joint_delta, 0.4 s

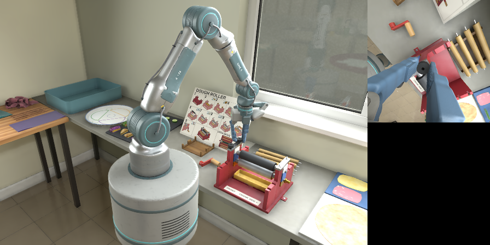R joints 90 28 118 1 35 119, 29 -473 187, 1 0 -100, -50 -87 0, 25. Torso joints 253. Base. Camera -828 380 838, 77 -48 -43, -53 -85 0

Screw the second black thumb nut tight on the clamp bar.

R502500501499500573490 B500500500
